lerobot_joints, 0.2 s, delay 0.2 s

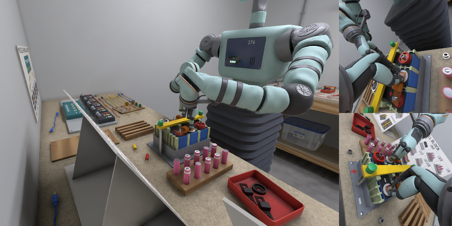R joints 28 28 -42 127 58 -106 65, 368 -53 122, 0 0 -100, 84 54 0, 3, tips 11 28 104, 14 52 105, 6 37 54. L joints 53 24 -41 78 128 -118 -40, 423 50 120, 0 0 -100, 67 74 0, 4, tips 13 -28 104, 13 -51 105, 6 -37 55. Torso joints 354. Base. Camera 832 476 378, -55 -76 -34, -81 58 2
{"right_j1.pos": 27.6, "right_j2.pos": 28.3, "right_j3.pos": -41.6, "right_j4.pos": 127.3, "right_j5.pos": 57.7, "right_j6.pos": -106.3, "right_j7.pos": 65.0, "right_grip.pos": 4, "right_thumb_x.pos": 11.4, "right_thumb_y.pos": 28.3, "right_thumb_z.pos": 104.2, "right_index_x.pos": 13.5, "right_index_y.pos": 51.5, "right_index_z.pos": 105.4, "right_middle_x.pos": 5.7, "right_middle_y.pos": 37.2, "right_middle_z.pos": 54.5, "left_j1.pos": 52.5, "left_j2.pos": 24.3, "left_j3.pos": -41.3, "left_j4.pos": 78.4, "left_j5.pos": 128.2, "left_j6.pos": -118.2, "left_j7.pos": -40.0, "left_grip.pos": 4, "left_thumb_x.pos": 12.8, "left_thumb_y.pos": -28.0, "left_thumb_z.pos": 104.3, "left_index_x.pos": 13.0, "left_index_y.pos": -51.3, "left_index_z.pos": 105.1, "left_middle_x.pos": 5.7, "left_middle_y.pos": -37.0, "left_middle_z.pos": 54.7, "t1.pos": 354.1, "forward.pos": 0.0, "left.pos": 0.0, "turn_left.pos": 0.0}

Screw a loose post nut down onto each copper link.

{"right_j1.pos": 36.0, "right_j2.pos": 36.0, "right_j3.pos": -40.4, "right_j4.pos": 114.6, "right_j5.pos": 92.0, "right_j6.pos": -89.1, "right_j7.pos": 5.7, "right_grip.pos": 11, "right_thumb_x.pos": 11.5, "right_thumb_y.pos": 25.2, "right_thumb_z.pos": 104.2, "right_index_x.pos": 13.4, "right_index_y.pos": 54.5, "right_index_z.pos": 105.4, "right_middle_x.pos": 5.7, "right_middle_y.pos": 37.2, "right_middle_z.pos": 55.1, "left_j1.pos": 44.2, "left_j2.pos": 27.7, "left_j3.pos": -36.4, "left_j4.pos": 91.7, "left_j5.pos": 110.8, "left_j6.pos": -102.5, "left_j7.pos": -21.3, "left_grip.pos": 11, "left_thumb_x.pos": 12.7, "left_thumb_y.pos": -24.9, "left_thumb_z.pos": 104.3, "left_index_x.pos": 13.0, "left_index_y.pos": -54.2, "left_index_z.pos": 105.1, "left_middle_x.pos": 5.6, "left_middle_y.pos": -37.1, "left_middle_z.pos": 55.7, "t1.pos": 353.7, "forward.pos": 0.0, "left.pos": 0.0, "turn_left.pos": 0.0}
